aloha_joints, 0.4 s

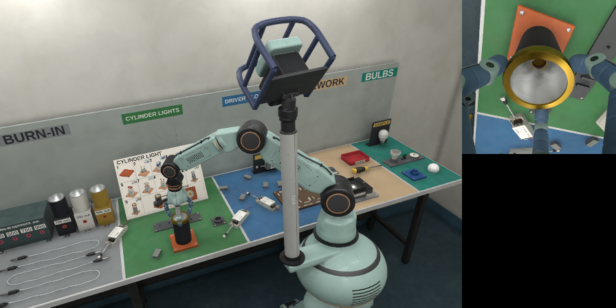R joints -61 46 71 -8 60 75, 292 542 146, 1 0 -100, 98 -18 1, 73, tips 0 -45 146, 39 21 146, -37 25 146. Torso joints 278. Base. Camera -864 642 1082, 83 -25 -49, -31 -95 -5
[-1.062, 0.795, 1.234, -0.142, 1.046, 1.310, 0.51, 0.000, -0.045, 0.146, 0.039, 0.021, 0.146, -0.037, 0.025, 0.146, 0.278, 0.000, 0.000, 0.000]

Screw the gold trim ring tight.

[-1.062, 0.796, 1.234, -0.142, 1.047, 1.320, 0.55, 0.000, -0.048, 0.146, 0.043, 0.022, 0.146, -0.040, 0.027, 0.146, 0.278, 0.000, 0.000, 0.000]
